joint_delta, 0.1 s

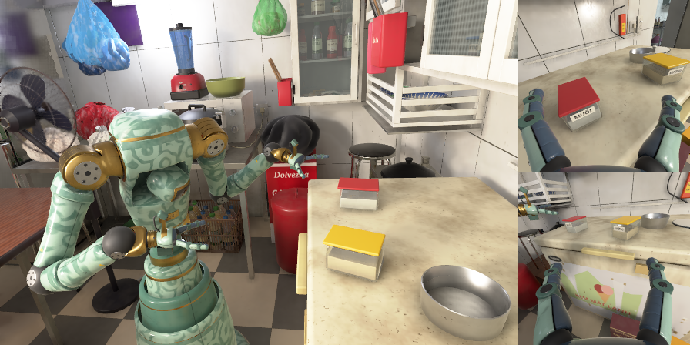R joints 5 33 -20 141 68 -43 64, 310 -2 95, 40 91 -10, 92 -40 -3, 83, tips 0 -50 96, 0 49 97. L joints -20 11 67 140 -108 51 -125, 268 405 131, 98 18 -9, 16 -97 -19, 83, tips 0 63 88, 0 -62 89. Torso joints 278. Camera 884 -234 461, -77 53 -36, 59 80 -8

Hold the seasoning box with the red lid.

R556411430485364436579500 L528448469499394488544500t500497502i500503502
